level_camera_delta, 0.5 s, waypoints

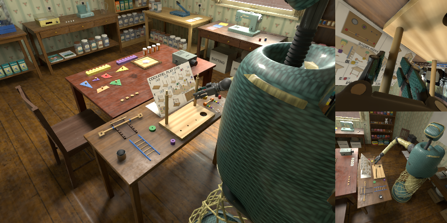R 218 842 1277, -83 51 23, -27 0 -96, 43. Base. Camera 977, 0 62 79, 100 0 0

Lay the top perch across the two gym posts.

R527486483500500500500 B500500500
